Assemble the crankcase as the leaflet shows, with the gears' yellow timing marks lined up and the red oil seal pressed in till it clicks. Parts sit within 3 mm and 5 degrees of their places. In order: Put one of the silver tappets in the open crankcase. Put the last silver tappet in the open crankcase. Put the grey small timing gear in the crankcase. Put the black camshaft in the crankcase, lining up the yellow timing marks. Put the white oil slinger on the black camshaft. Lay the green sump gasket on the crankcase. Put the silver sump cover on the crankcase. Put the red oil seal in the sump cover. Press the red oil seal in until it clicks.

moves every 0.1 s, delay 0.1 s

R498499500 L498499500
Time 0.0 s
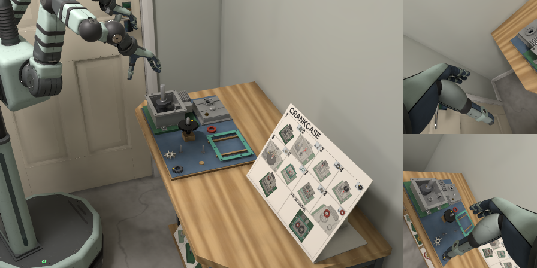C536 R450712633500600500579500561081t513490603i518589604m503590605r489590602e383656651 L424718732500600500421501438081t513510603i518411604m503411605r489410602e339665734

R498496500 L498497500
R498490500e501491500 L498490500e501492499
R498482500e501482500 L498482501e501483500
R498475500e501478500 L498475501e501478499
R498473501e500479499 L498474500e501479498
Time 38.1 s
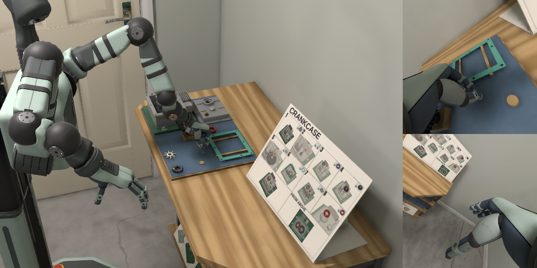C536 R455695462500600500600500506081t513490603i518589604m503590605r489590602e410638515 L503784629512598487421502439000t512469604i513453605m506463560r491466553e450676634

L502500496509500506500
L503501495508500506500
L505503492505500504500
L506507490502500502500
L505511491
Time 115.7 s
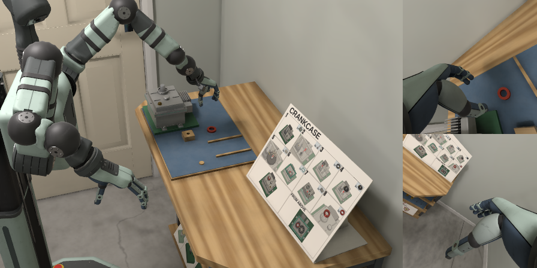C536 R456695462500600500600500506081t513490603i518589604m503590605r489590602e410638514 L507762665499600500421499439054t512493604i520427605m506427605r492466555e438661644

L503548498499524499500
L499536501500517499500
L498524501500510499500
L498512500500505499500
L498504500
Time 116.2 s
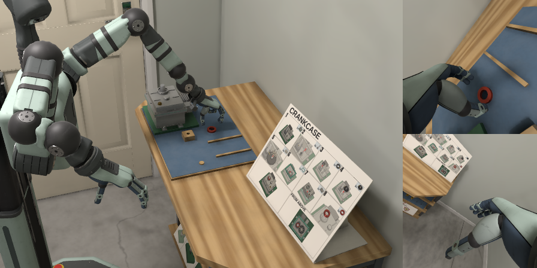C536 R455694462500600500600500506081t513490603i518589604m503590605r489590602e410638514 L510782664500600500405500469054t512493604i520427605m506427605r492466555e445675652

hold
hold
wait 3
L500500501
hold
hold
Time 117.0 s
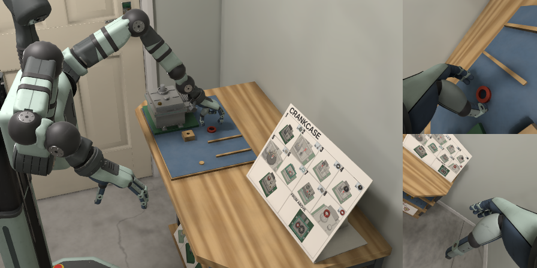C536 R455695462500600500600500506081t513490603i518589604m503590605r489590602e410638514 L510782664501600500405501469054t512493604i520427605m506427605r492466555e445676653

L499499500
hold
L499503500t500496500i500503500m500504500
L499511501t500494500i500505500m500505500
L499515502m500505500
L499514502t500495500i500505500m500505500
L498510500t500496500i500505500m500505500
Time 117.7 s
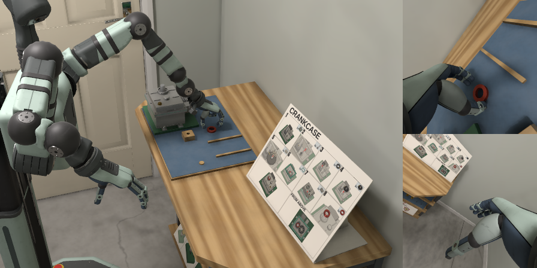C536 R455695462500600500600500506081t513490603i518589604m503590605r489590602e410638514 L510786665501600500405501469045t512489604i520431605m505432605r492466555e447680653

L498504500t500496500i500505500m500505500
Lt500496500i500505500m500505500
Li500505500m500505500
Lt500497500i500506500m500506500
Lt500501500i500506500m500500499
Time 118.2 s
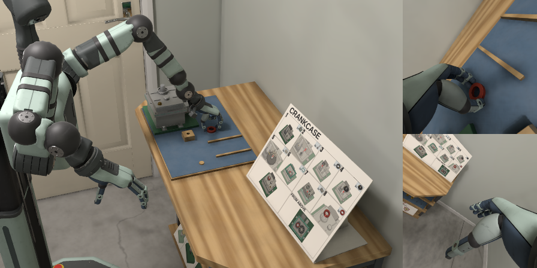C536 R455695462500600500600500506081t513490603i518589604m503590605r489590602e410638514 L510789665501600500405501469032t512484604i520439605m505439606r492466555e448682653

Lt500499500i500501500m500501499
L499500500t501494499i499502499m500503499r500500499
Lt501490499i499503499m500505499r500500497
Lt501492499i499503499m500504499
Lt501492499m500504499
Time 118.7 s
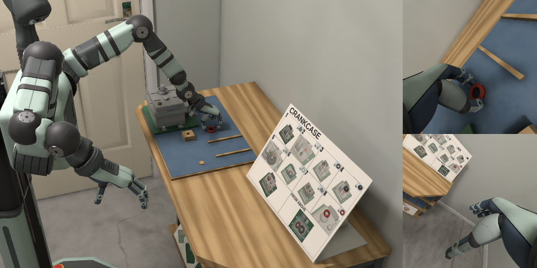C536 R455695462500600500600500506081t513490603i518589604m503590605r489590602e410638514 L510789665501600500405501469030t513484604i520441605m505441605r492466554e448682653

Lr500500498
Lr500500498
L499494500t500491499r500500498
L499485500r500500498
L499473500i500504500m500505499r500500498
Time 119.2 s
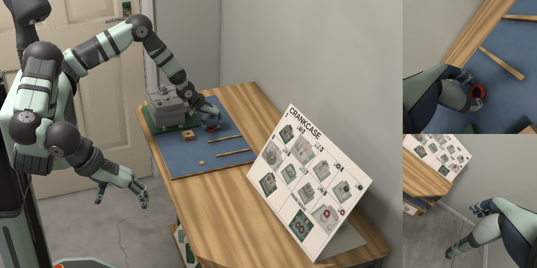C536 R456695462500600500600500506081t513490603i518589604m503590605r489590602e410638514 L510787665501600500405501469025t513480604i519442605m505443605r492466551e447681653

L499462500t501494498i500505499m500505499r500499498
L496452501t501494498i500506499m500505499r500499498
L491446504t500502501i500500501m500500501r500500507
L492463504t499502502i500501501m500502501r500501507
Lt499502502i500502501m500502501
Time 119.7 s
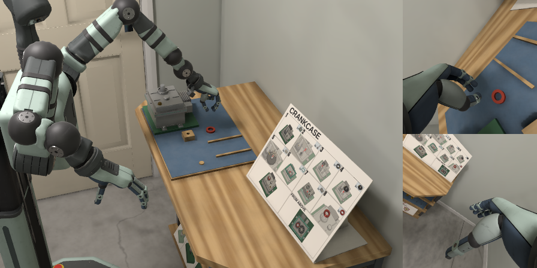C536 R455695462500600500600500506081t513490603i518589604m503590605r489590602e410638514 L508765666501600500405501469014t513474603i520447605m506448604r492466552e438666652

Lt500498501i500505500m500504501
L500500501t500496500i500505500m500504500
L499499500t500495500i500505500m500505500
Lt500495500i500505500m500505500
Lt500496500i500506500m500505500
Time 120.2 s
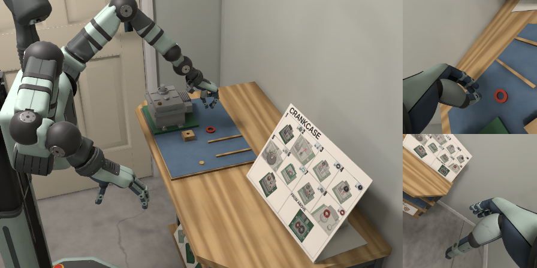C536 R456695462500600500600500506081t513490603i518589604m503590605r489590602e410638514 L507764666500600500405501469005t513471604i520453606m506454605r492466555e436663652

L499502500t500502500i500497500m500495500
L500511499t500506500i500491499m500490500
L501522498t500510500i500486500m500487500
L502532498t500511500i500487500m500488500
L503537498t500512500i500488500m500489500
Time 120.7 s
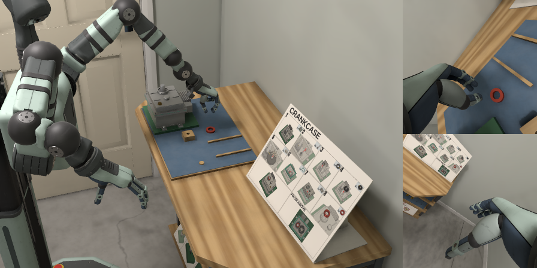C536 R455695462500600500600500506081t513490603i518589604m503590605r489590602e410638514 L508770665500600500405501469018t513476604i520445606m506445605r492466555e439666653

L502532498501499500500t500512500i500489500m500489500
L500522498t500512500i500489500m500489500
L499510498t500510500i500491500m500491500
Lt500506500
hold
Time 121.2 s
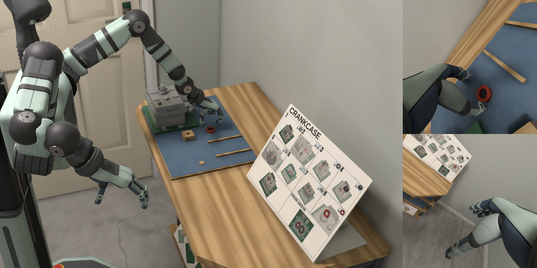C536 R455695462500600500600500506081t513490603i518589604m503590605r489590602e410638514 L509783664500600501405501468051t513492605i520429606m506429605r492466555e445676652

hold
L500507501t500497500i500502500m500502500
L500514501500500499500t500494500i500504500m500505500
L499516501i500504500
L499512501t500495500i500505500m500505500
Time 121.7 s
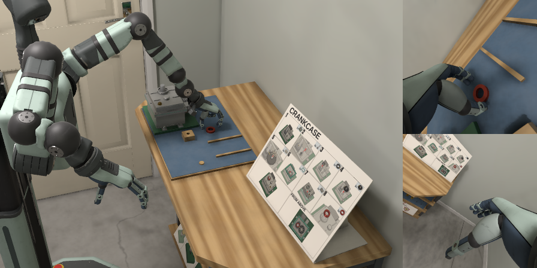C536 R455695462500600500600500506081t513490603i518589604m503590605r489590602e410638514 L509787665501600501405501468047t513490605i520431605m506431605r492466555e447679652

Lt500496500i500505500m500505500
L499501500t500496500i500505500m500505500
Lt500496500i500505500m500505500
Lt500496500i500505500m500505500
Lt500496500i500505500m500505500
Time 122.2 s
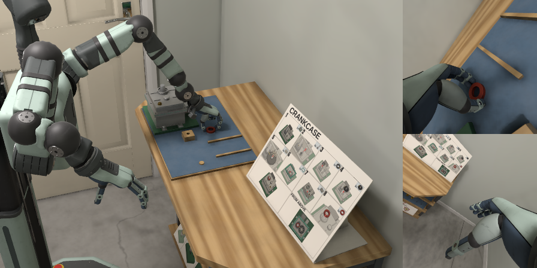C536 R455695462500600500600500506081t513490603i518589604m503590605r489590602e410638514 L509789665501600501405501468034t513484605i520438605m506438605r492466555e448682653

Lt500501500i500506500m500503500
Lt500496499i500502499m500501499
Lt500491498i500502499m500503499r500500498
Lt501486497i499503498m500504498
Li499505499r500500497
Li499506499m499506498
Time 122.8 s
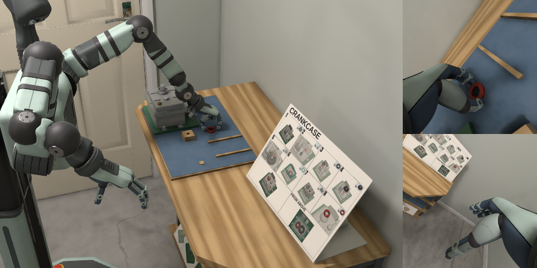C536 R455695462500600500600500506081t513490603i518589604m503590605r489590602e410638514 L509789665501600501405501468030t513483604i520440605m506440605r492466554e448682653

Lt501489498r500500498
L499498500r500500498
L499489500
L499479501r500500498
L499467501
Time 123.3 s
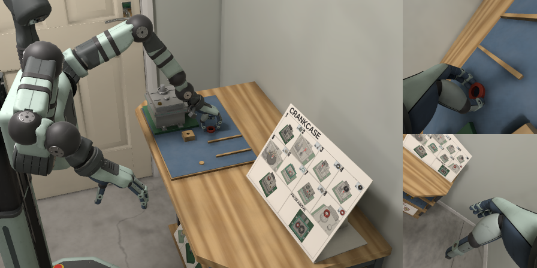C536 R456695462500600500600500506081t513490603i518589604m503590605r489590602e410638514 L509788665501600501405501468030t513482604i520440605m505440605r492466551e447680653

L498458500r500499498
L494448502
L488443507
L476445514r500499499
L465454521
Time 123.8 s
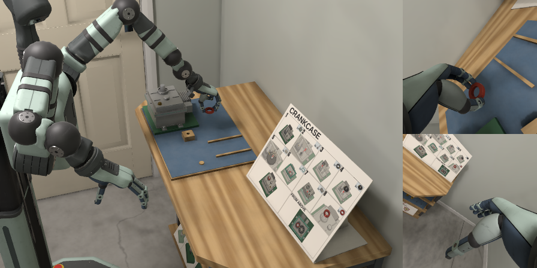C536 R456695462500600500600500506081t513490603i518589604m503590605r489590602e410638514 L507764666501600501405502468030t513482604i520440605m505440605r492465548e436663652

R498499501 L455468527
L449481532
L446491533
L446497533e461492517
L449500531e474492505
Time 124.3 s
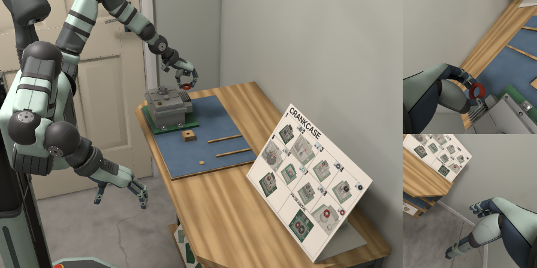C536 R455695462500600500600500506081t513490603i518589604m503590605r489590602e410638514 L483749680501600501405502468030t513482604i520440605m505440605r492464548e412650661

L454501527e487493496
L467504519e499497495
L481508511e507502498
L492506505e508502499
L497502502
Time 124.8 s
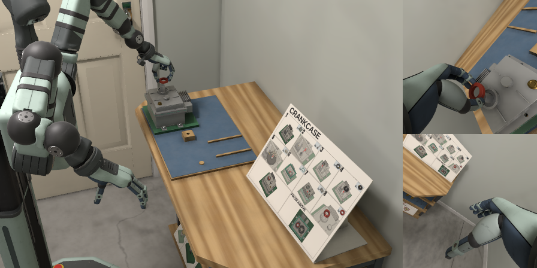C536 R455695462500600500600500506081t513490603i518589604m503590605r489590602e410638514 L463751693501600501405501469030t513482604i520440605m505440605r492464548e405647661

hold
hold
Lt500489498m501505499r500499499
hold
L499502500
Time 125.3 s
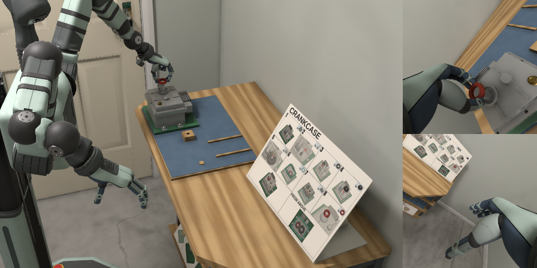C536 R455694462500600500600500506081t513490603i518589604m503590605r489590602e410638514 L462752693501600501405501469030t513482604i520440605m505440605r492464547e406648661

L499507500499500499500e508504502
L499510499e512506502
L499509500e512505501
L499508500e511505500
L499508500e512505500
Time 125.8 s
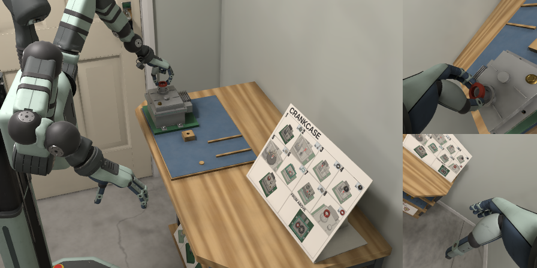C536 R455694462500600500600500506081t513490603i518589604m503590605r489590602e410638514 L462756693501600500405501469030t512482604i520440605m506440605r492463547e410649662

L499510500e512506501
L499510500e512507501
L499507500e510505500
L499503500
hold
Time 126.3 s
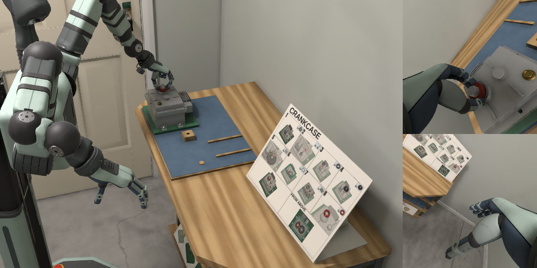C536 R455694462500600500600500506081t513490603i518589604m503590605r489590602e410638514 L462760693501600500405501469030t512483604i520440605m506440605r492463547e416652662

hold
hold
hold
Lt501491499i499504499m500504499
Lt500497500i500501500m500501500
Lt500501500i500499500m500499500
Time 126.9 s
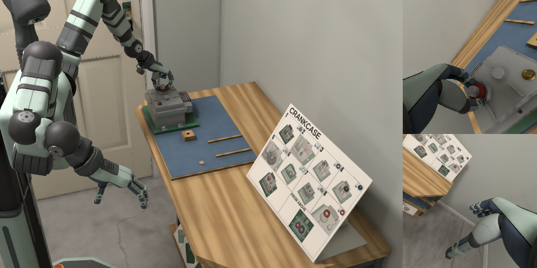C536 R455695462500600500600500506081t513490603i518589604m503590605r489590602e410638514 L462760693502600500405502469030t512483604i520440605m506440605r492463547e416653662

hold
Li500499500m500499500
Lt500501500i500499500m500498500
Lt500502500i500497500m500497500
Lm500496500
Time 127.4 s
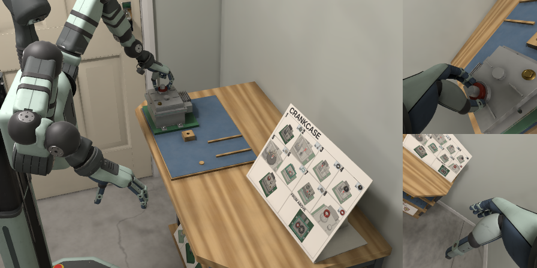C536 R455695462500600500600500506081t513490603i518589604m503590605r489590602e410638514 L462760693502600500405502469034t512485604i520439605m506439605r492463547e416653662

hold
Lt500500499m500498500r500500501
Lt500499500r500501504
Li500499500r500503505
Lr500502506
hold
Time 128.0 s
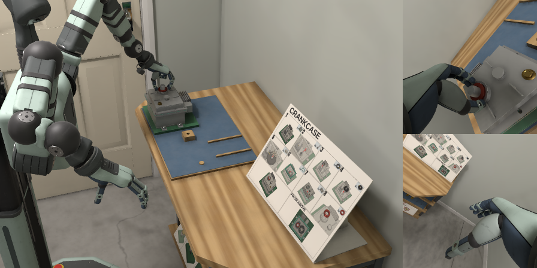C536 R455694462500600500600500506081t513490603i518589604m503590605r489590602e410638515 L462760693501600500405502469038t512486604i520436605m506435605r492465550e416653662

L499499500r500500503
L498496499r500500502
L498492499500500501500
L498494499
hold
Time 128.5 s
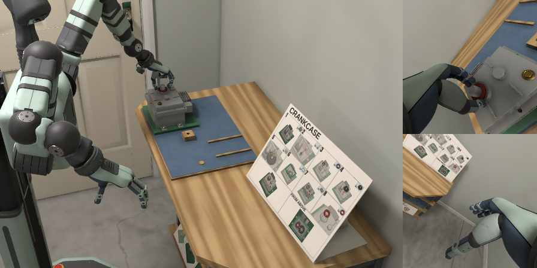C536 R455694462500600500600500506081t513490603i518589604m503590605r489590602e410638514 L462759693501600500405501469038t512486604i520435605m506435605r492466555e415652661

L499499500
hold
Lt500498500i500502500m499501500
Lt501495500i500505500m499505500
hold
Lt500496500i500505500m500504500
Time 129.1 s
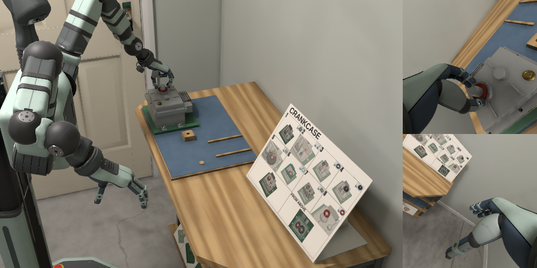C536 R455694462500600500600500506081t513490603i518589604m503590605r489590602e410638515 L462758693501600500405501469032t513483604i520439605m505438605r492466555e415651661

Lt500496500i500505500m500504500
Lt500496500m500504500
Lt500496499m500502499
Lt501484496i499507498m500507498r500500498
Lt500501500i500501500m500499500r500500501
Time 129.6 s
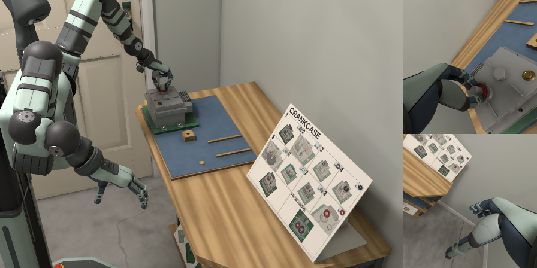C536 R455694462500600500600500506081t513490603i518589604m503590605r489590602e410638515 L462758693501600500405501469020t513477604i520444605m505444604r492466555e415651661

Lt501492498i500504499m500503499r500500499
Lt501490497i499505499m500503499r500500498
Lt501490497i499504499
L499500500t500492498i499504499r500500498
L499502500t500495499i500503499m500501500r500500498
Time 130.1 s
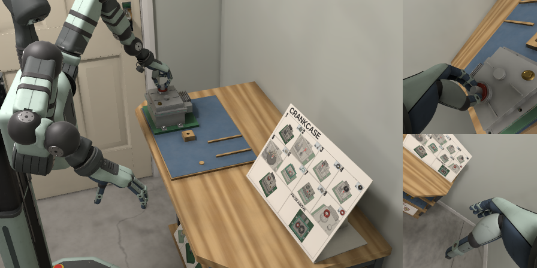C536 R455694462500600500600500506081t513490603i518589604m503590605r489590602e410638514 L462759693500600500405501469014t513473603i519447605m505447603r492466553e415651661

L500504500t500497500i500502500m500500501r500500498
L500506500499500500500t500498500i500501500m500499501r500500498
L499506501t500499500r500499498
L498507501t500499500i500499500m500499500r500499500
L499509501t501500500r500500501
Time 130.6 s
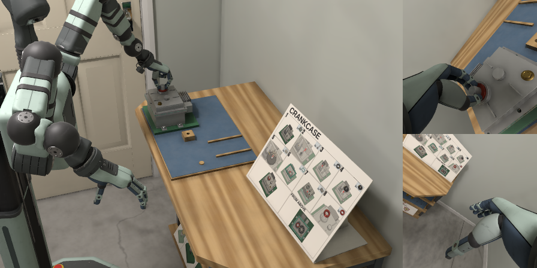C536 R455695462500600500600500506081t513490603i518589604m503590605r489590602e411638515 L462759693501600500405501469015t513475604i520447605m505446604r492465550e416652662

L499511501t500501500i500498500r500500502
L498512501i500498501m500498501r500501502
L498514501
L498515501t501497500i500501500m500501500r500500501
L498516501t501493499i500502500m500502500r500499498
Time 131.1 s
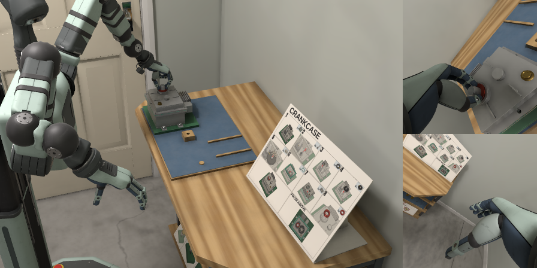C536 R455695461500600501600500506081t513490603i518589604m503590605r489590602e411638514 L462760692502600500405502469016t512475603i519448604m505446604r492466552e416653662

Lt501492499i500503500m500503500r500500498
Lr500500498
Lt501493499i500502500r500500498
Lt501494500m500501500
Lt501496500i500501500m501500500r500499499
L498514501t501498500i501500500
L498504501t500499500i500501500m500501500
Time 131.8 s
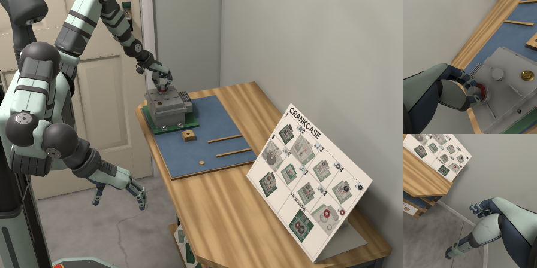C536 R454695461500600501600500506081t513490603i518589604m503590605r489590602e411638515 L462760693502600500405502469015t512475604i519448605m505447605r492465549e416653662

L498493501t500501500i499500500m499500500r500501501
L499483501i500499500m499500500e497490484
L498475500t500501500i500499500m500499500e500488477
L497470498t500501500i500498500m500498500e500487475
L498469498t500505500i500494500m500494500r500500502e501488474
